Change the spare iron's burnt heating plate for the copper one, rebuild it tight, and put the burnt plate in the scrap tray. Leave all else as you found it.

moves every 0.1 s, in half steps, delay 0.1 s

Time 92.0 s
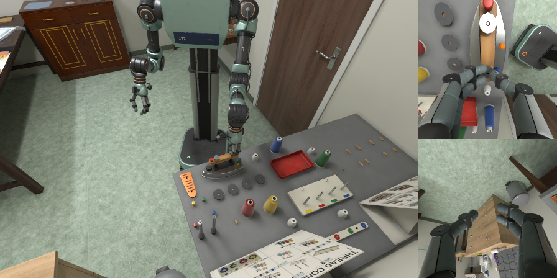C550 R409692462485591462588495453032t500475645i512524647m488524647e419674555 L529701403500600499458500591003t500512646i512491646m488491646e539661480

L501506502501380502500
L501506502501382502500t500497499
L501506502501382502500t500497499
L502506503500384500500m500499501
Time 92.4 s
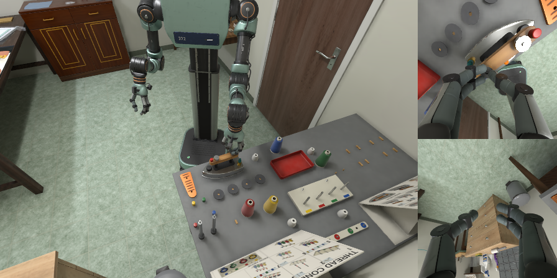C550 R409692462485591462588495453032t500475645i512524647m488524647e419674555 L529701403500600499404500527003t500510645i512490647m488489647e539661480

L502506503500384500500t500501500i500496501
L500506504501382502500
L500506504501382502500t500502501
L500506504501384502500m500500501
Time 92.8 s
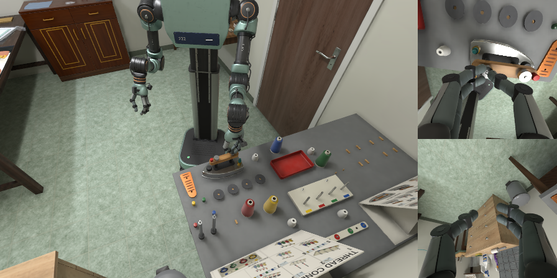C550 R409692462485591462588495453032t500475645i512524647m488524647e419674555 L529701403500600499416500446003t500509645i512490647m488489647e539661480

L499502503501404502500i500498501
L499496503500448500500
L499492503i500499501m500500501
L499492503i500501500m500501500
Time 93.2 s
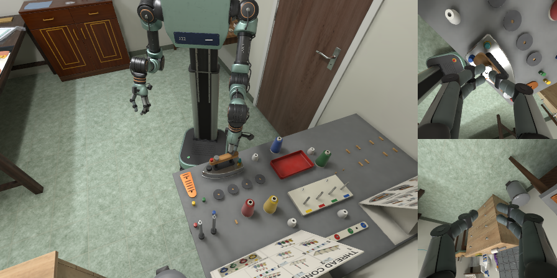C550 R409692462485591462588495453032t500475645i512524647m488524647e419674555 L529701403500600500465500406005t500511646i512488647m488489647e539661480

Li500502499m500501499
Li500503499
hold
L501498502500516500500t500507500i500494500m500493500
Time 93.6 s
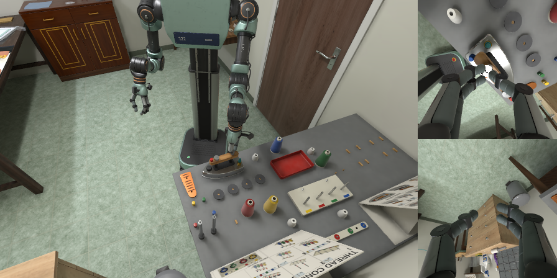C550 R409692462485591462588495453032t500475645i512524647m488524647e419674555 L529700403500600500466500406004t500511646i512489647m488490647e539661480

L501498502500546500500t500515500i500485500m500485500
L501498502500572500500i500486500
L501498502500580500500
L501498502500582500500
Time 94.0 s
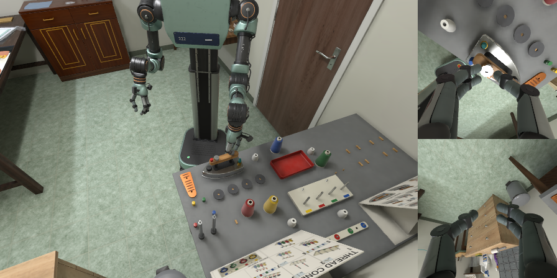C550 R409692462485591462588495453032t500475645i512524647m488524647e419674555 L529700403500600500440500420025t500522646i512480647m488480647e539661480

L501498502500580500500
L501502502500568500500
L501510502500534500500
L500518504
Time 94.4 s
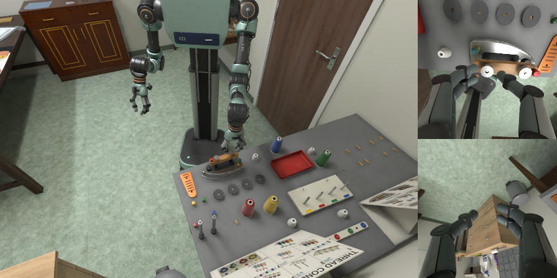C550 R409692462485591462588495453032t500475645i512524647m488524647e419674555 L529700403500600500406500465033t500525646i512476647m488476647e539661480

L500518504
L501512502
L501504502
hold
